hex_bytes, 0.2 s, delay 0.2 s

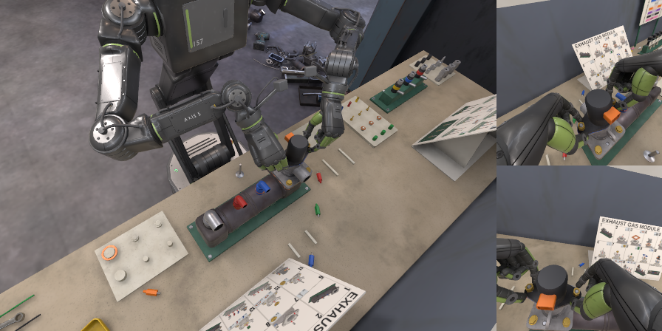R 128 608 397, 41 90 16, 35 1 -93, 10, tips 15 30 124, 15 65 126, 6 44 73, -10 40 66, -21 39 60. L 209 610 456, -40 91 -14, -35 -1 94, 9, tips 15 -29 124, 16 -65 125, 6 -43 71, -10 -40 64, -22 -40 58. Base. Camera 821, 5 85 53, 100 -6 0

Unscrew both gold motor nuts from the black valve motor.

8067FE7F67EC7FE81AF888017F180080C7F28018008008008008008008008008008008008007FF800823F7D800800800800800800800800800800800800800800800800800800
